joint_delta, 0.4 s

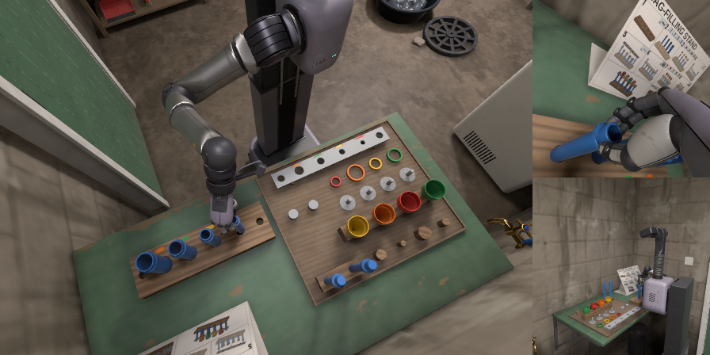R joints 147 116 52 121 -128 -86 45, 387 -447 187, 3 3 -100, 78 -62 1, 16, tips 13 24 104, 21 53 106, 5 52 105, -8 36 47. Torso joints 814. Base. Camera 570 -426 869, -33 15 -93, 49 87 -3

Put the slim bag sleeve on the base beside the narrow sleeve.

R498498500495502504500485t503518494i497487495m500494498r500499501 B500500500
